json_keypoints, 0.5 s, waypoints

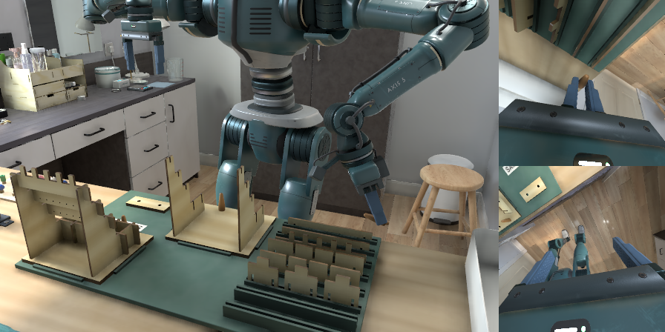R 298 -198 312, 1 0 -100, 0 -100 0, 110. L 299 479 81, -12 39 -91, -83 -54 -13, 14. Base. Camera 1035 727 487, -73 -57 -38, -61 79 -1
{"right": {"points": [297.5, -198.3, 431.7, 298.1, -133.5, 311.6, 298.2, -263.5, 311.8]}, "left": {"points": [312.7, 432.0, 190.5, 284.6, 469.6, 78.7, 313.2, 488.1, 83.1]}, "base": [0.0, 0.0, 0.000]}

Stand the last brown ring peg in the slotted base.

{"right": {"points": [297.7, -198.4, 431.8, 298.3, -133.6, 311.8, 298.4, -263.6, 311.9]}, "left": {"points": [305.4, 370.3, 224.9, 299.5, 364.5, 104.7, 312.7, 380.0, 105.1]}, "base": [-0.1, -0.1, 0.000]}
